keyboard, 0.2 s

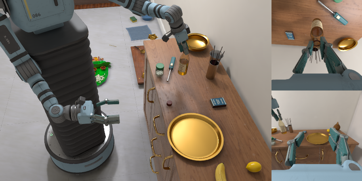R -83 799 626, 100 0 7, 7 0 -100, 76. L 246 795 1010, 36 93 10, -26 -1 97, 21. Camera 1022, 0 74 68, 100 0 0

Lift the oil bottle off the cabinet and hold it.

L> a20 r5 s43 e11 x4
